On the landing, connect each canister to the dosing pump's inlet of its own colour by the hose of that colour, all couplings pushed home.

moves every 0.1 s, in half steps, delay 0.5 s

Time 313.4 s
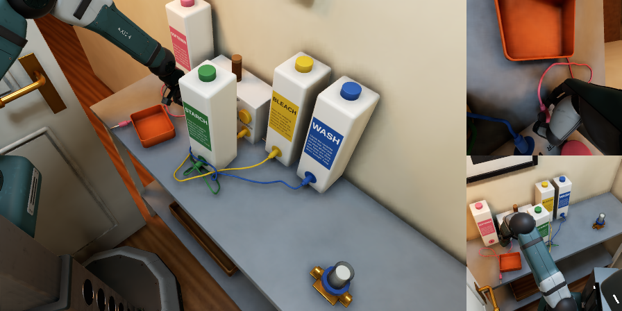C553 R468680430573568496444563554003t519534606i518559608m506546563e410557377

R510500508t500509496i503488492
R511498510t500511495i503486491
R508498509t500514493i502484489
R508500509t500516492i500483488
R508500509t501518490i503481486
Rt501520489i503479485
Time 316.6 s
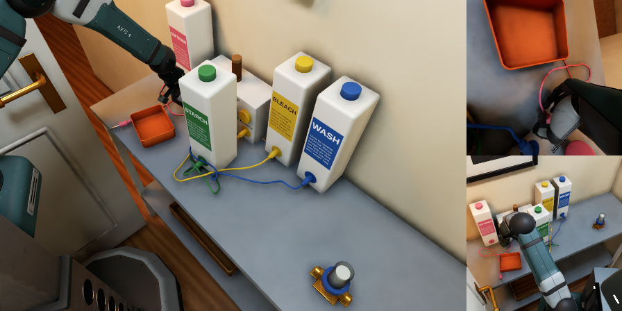C553 R466680428569572489446561557004t518533606i518561607m506543574e410557377

Rt500500499i500495499
Rt500502498i500496498
Rt501508496i502491495m500500497
Rt502513493i503488492
Rt502514492i503487491m500500497
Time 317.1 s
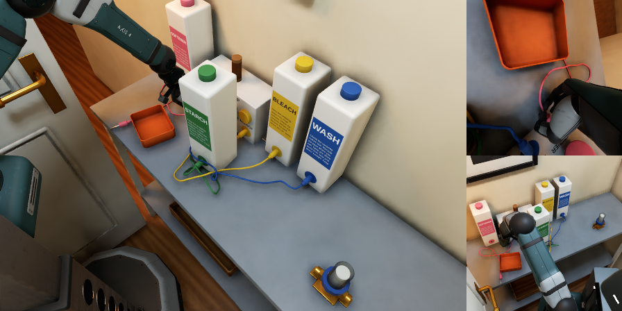C553 R467680428569572489446561557000t518536607i519555608m506543574e410557377

R502500503m500500497
R507500507t501511494i502489493m500500497
R511498510t500508496i501492496m500500497
R513498513t500510495i502490495m500500497
R514500515t500511494i501489493m500500497
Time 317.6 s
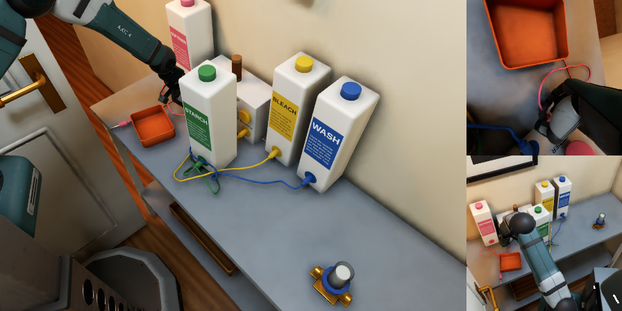C553 R467680428569572489446561557000t518537606i519552608m506543572e410557377

R514500515t500513493i499489492m500500497
R514498515t500515492i502486491m500500497
R514496515t501516491i504485490m500501498
R514496515m500501498
R514496515m500501499
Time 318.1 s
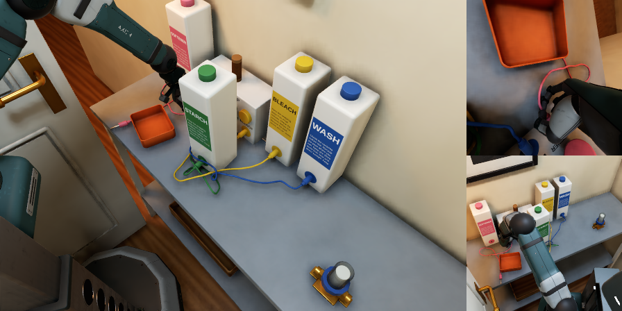C553 R467680429569572489446561557000t520538605i523551607m506543568e411558377

R513496513500500500500
hold
hold
R514494515
R518496517
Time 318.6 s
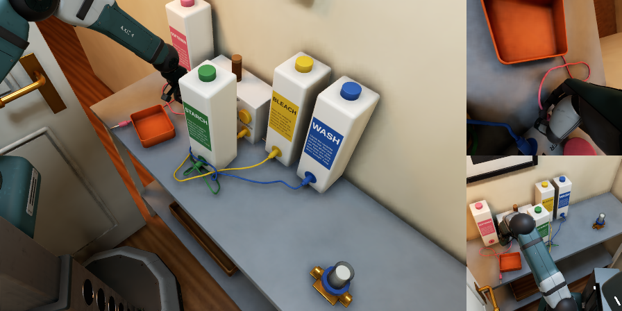C553 R468680430569572489446561557000t519539605i519551607m506544564e411559378

R520496520
R520494520
R521494522
R519494519
R508494509
R497494499i503486491
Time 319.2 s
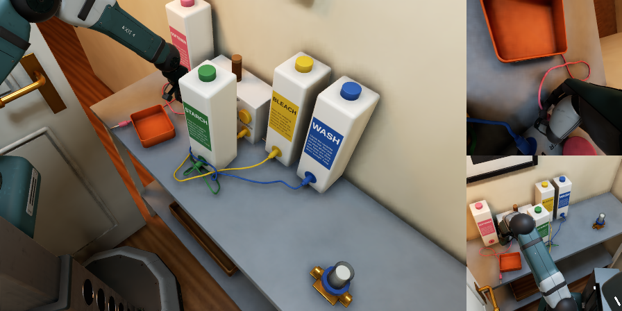C553 R469681431569572488445561557000t520539605i519551607m506545563e411560378

R496494498t500509495i502492494m500500502
Rt498497500i499506499m500500504
Rt498488502i498516500m500498508
R497496499t498485501i498517500m500499509
Rt498487501i498513500
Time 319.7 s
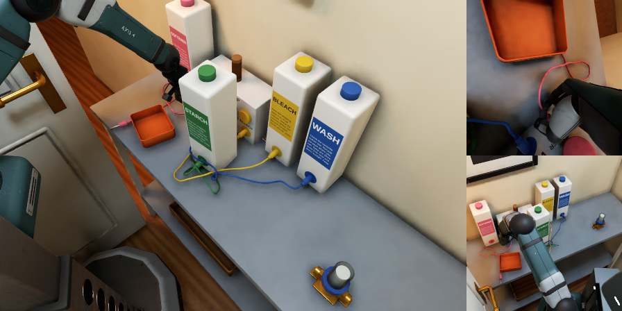C553 R469680430569571489446561557000t519539605i519551607m506545563e411559378

Rt499495500i499505500m500501504
Rt500499500i500500501
hold
Ri500499500
hold
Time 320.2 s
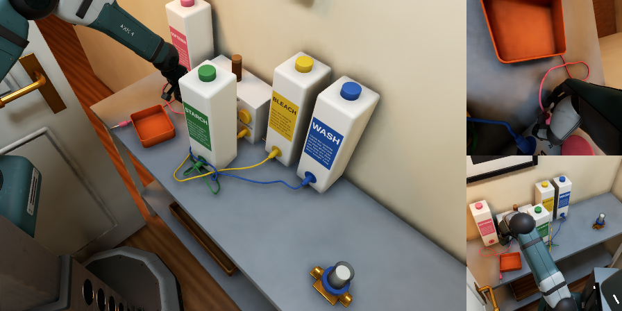C553 R468680430569572489446561557012t517528607i517567607m506543572e411558378

hold
R491486497
R481470493499502503500t499496500i499505500
R469456492500512507500
R461452492500524512500
R459458495499538517500i500501500
R459472503496550524500t500499500
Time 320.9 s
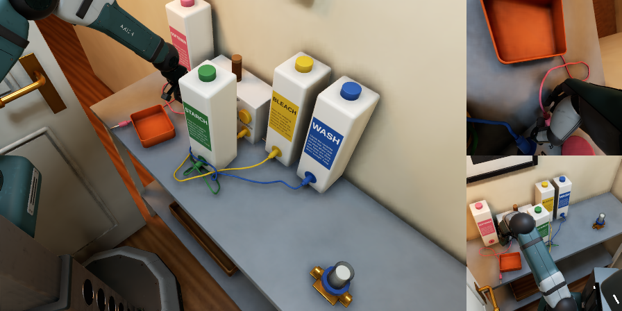C553 R468680430569572489445561557016t517525606i517569608m506544574e411558378

R463486509495556525500
R468494509494560523500
R471496507492560522500
R470498505493562519500
R470498505491562515500
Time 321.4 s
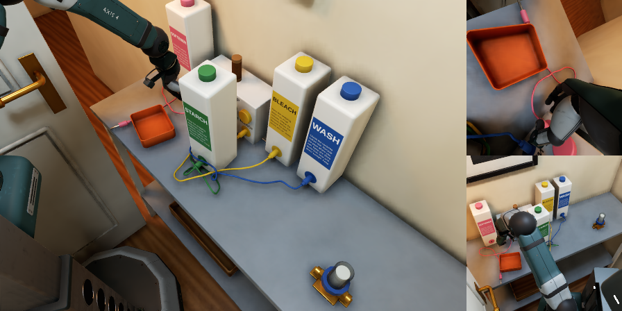C553 R459669428557578476453556568022t516521606i516573608m506544574e405550374

R472496504488562515500
R473494498487562513500
R473494496486562511500
R475492495485564510500
R474492493484564508500
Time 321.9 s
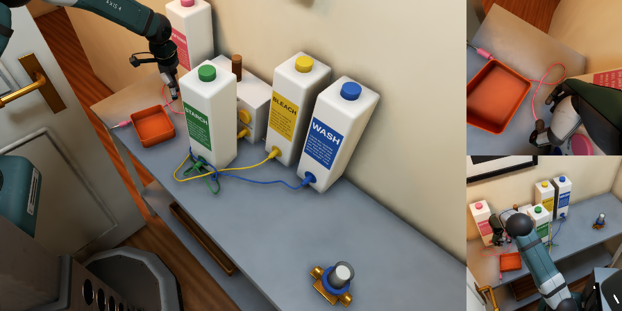C553 R449668429520584449484554582023t516521606i517573608m506544574e405552377

R474492493483562506500
R473492491482562505500
R474494489481562503500
R474494489478560502500
R472496490477560501500
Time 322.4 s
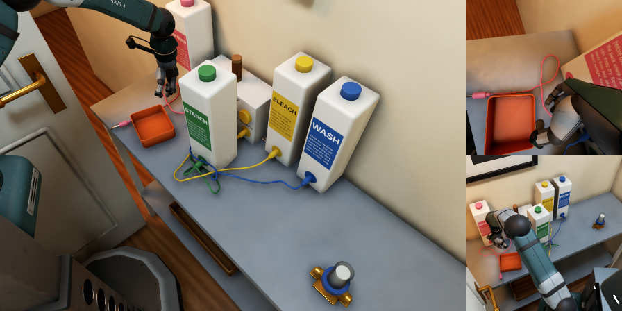C553 R440666428478576439524565573023t516521606i517573608m506544574e405555380

R472498490476560499500
R471500488475560497500
R471500488472558494500
R469502489471556492500
R467504490470556491500
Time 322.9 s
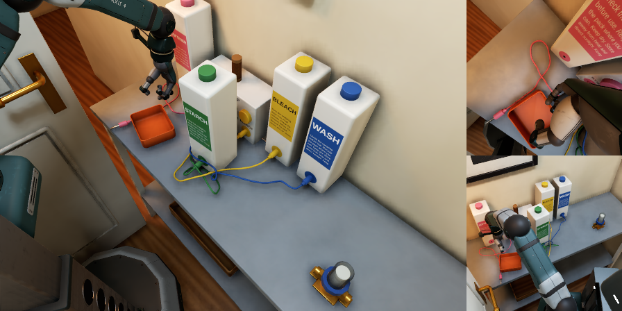C553 R432664426443565449553576537023t516521606i517573608m506544574e405556380

R467504490467554490500
R467506490465554487500
R467508490464552485500
R466508491465550482500
R466510491463548479500
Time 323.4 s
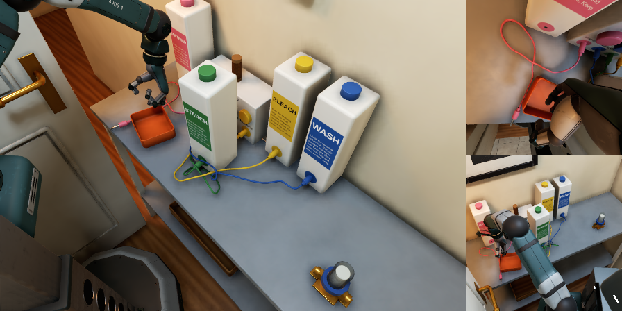C553 R423664423424558471564576486023t516521606i517573608m506544574e404556381

R467512493463544479500
R468512495464540478500
R471512495466536477500
R473514496470530479500
R477516498473526480500
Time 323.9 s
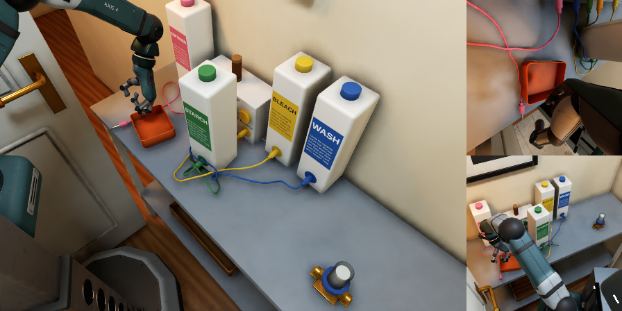C553 R414666422423563489554555436023t516521606i517573608m506544574e402558384

R480518499476522482500
R482520498479518482500
R484522498483514485500
R489526498486510490500
R494526499491506494500
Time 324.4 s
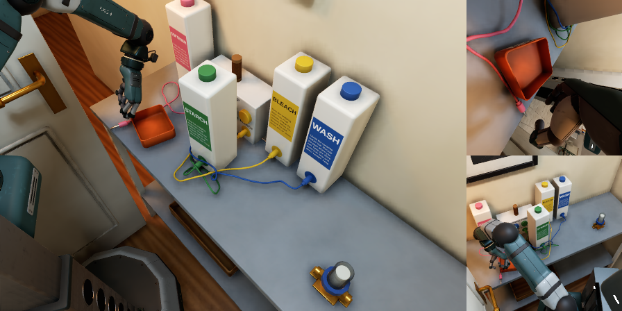C553 R407669420433574492537524410023t516521606i517573608m506544574e398562389

R498522501495504496500
R500512500
hold
R500500500
hold
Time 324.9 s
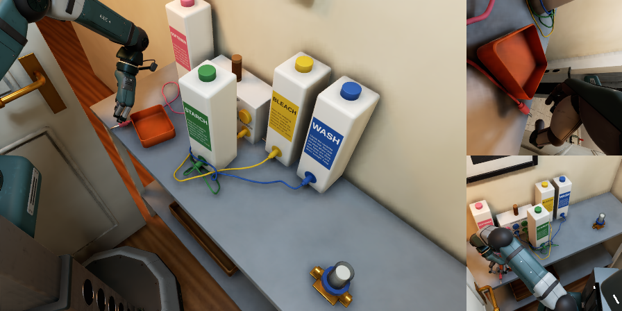C553 R403676420443581487524502403023t516521606i517573608m506544574e396569394

hold
R498510501t500502499i500498499
R497520502t500509498i501492497m500500498
R497530502500498500500t500504499i500496499m500500499
R498532501t501510498i501491497m500500497
R499530498t500499501i500499501m500500501
R499524498t501505499i501494499m500500499
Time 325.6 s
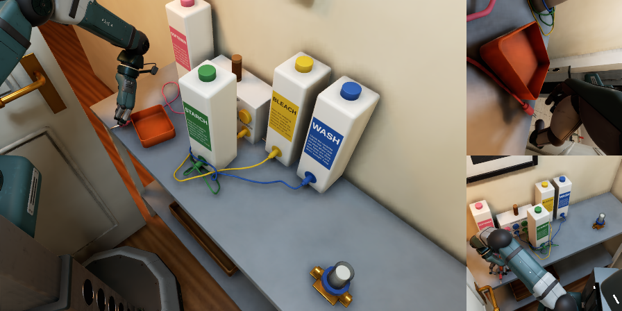C553 R403678420444582487522500403023t516521606i517573608m506544574e396571395

R500518500t500495502i499505503m500500502
R500514500t501501501i500497502
Rt500502501i500497502
hold
Rt500504500i501495500
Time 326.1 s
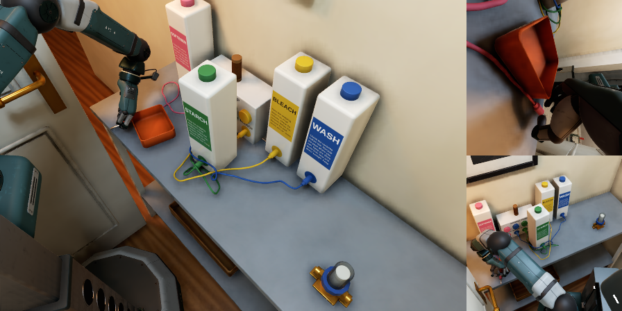C553 R402684420444582487523500403011t517529605i518565605m506544572e396577397

Rt500504500i500495500
Ri500495500
Rt501502498i501497498
Rt501509495i502490494m500500497
Rt502516491i504484489
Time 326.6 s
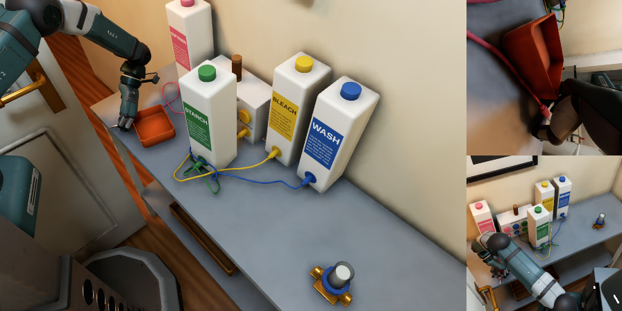C553 R402688420444582487523500403008t517530606i518563608m507544574e397579398

Rt501513494i502487492m500500497
Rt501509497i502489495m500500497
R501500497t501507498i502491496m500500497
R501500494501504497500m500500497
R501500494503514479500t500509496i502489494m500500497
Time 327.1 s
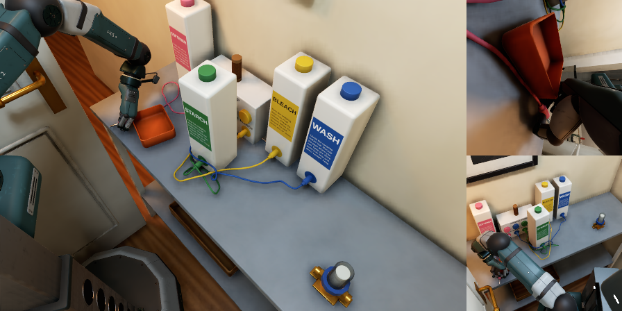C553 R402688420444582487523500403005t518532606i518560608m507544574e396579398

R498500497507528462500t501511495i503487493m500500497
R496500498506538453500i502488493m500500497
R497500499503542453500t500508497i500490494m500500497
R498502501499538462500t501510496i497489493m500500497
R500500500497530473500t501507498i501491495m500501498
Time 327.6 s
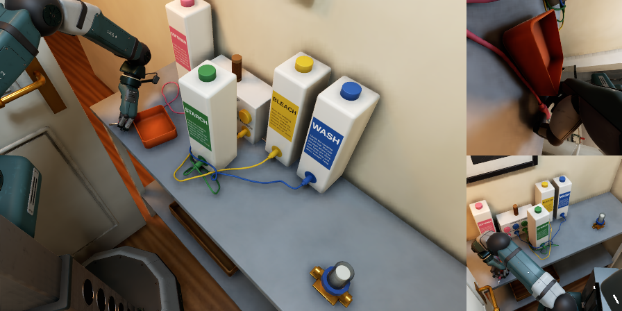C553 R402688420445582487522500403003t518534605i518559608m507544568e396578398

R500500500497516485500
hold
R500502500500500500500t502507497
Rt502509496i502489493
Rt502511495i503487492
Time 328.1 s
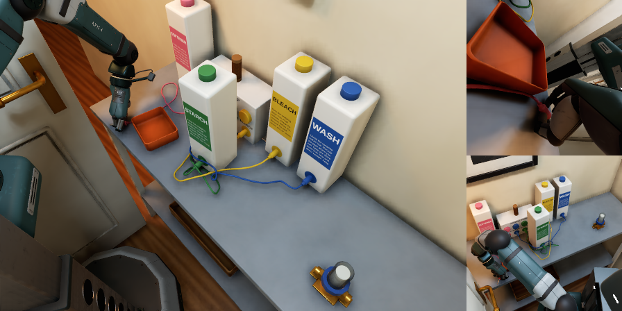C553 R403688420477597502491500400002t517534605i518559608m507544564e392568395

Rt502513494i503486491
R500500500t502512495i502487492
R498492504500498500500t502513494i500485491
R494482509501496502500i502486491
R490468514504492502500t502509497i501489494m500500499
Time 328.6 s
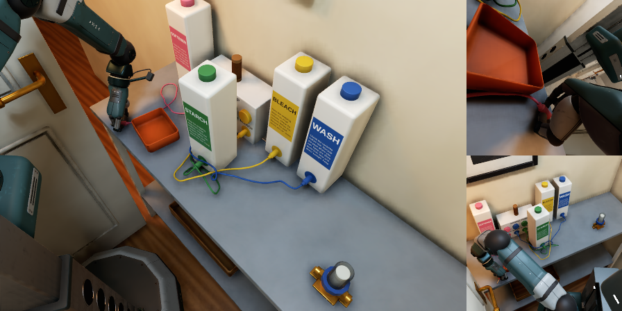C553 R403688420484599502484500401003t517534605i518559608m507545563e392567395

R488458515506486506500t502506498i501491495
R492456517509480511500
R496458519513472516500t501507497
R500464519517466520500m500500501
R503468519520462523500
